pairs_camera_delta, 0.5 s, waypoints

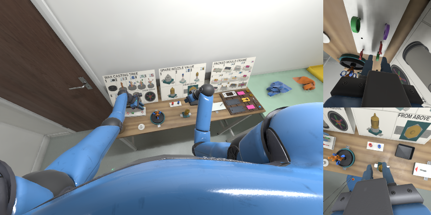R 196 -57 796, -21 15 97, 87 -43 26, 30. L -172 -5 963, 50 41 77, -9 -86 51, 26. Base. Camera 875, 0 -51 -86

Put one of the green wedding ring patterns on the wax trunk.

R: position x=+0 y=+0 z=+0 | L: position x=-1 y=+5 z=+9 rotation rx=+0.1 ry=-0.3 rz=-0.3 grip=-26 | base forward=+0 left=+0 turn_left=+0.0
